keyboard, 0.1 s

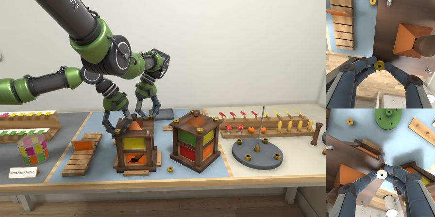R -77 432 870, 4 100 2, 83 -5 56, 15, tips 0 -16 145, 12 16 146, -12 16 146. L -189 432 756, -5 100 0, 100 5 4, 15, tips 0 16 145, 12 -16 146, -12 -16 146. Base. Camera 624, -2 42 91, 100 4 0

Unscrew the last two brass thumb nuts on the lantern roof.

R> a1 r1 e6 x13 thumb 0 -5 2 index 0 4 1 middle 0 4 1 L> r1 e6 x2 thumb 0 5 2 index 0 -4 1 middle 0 -4 1
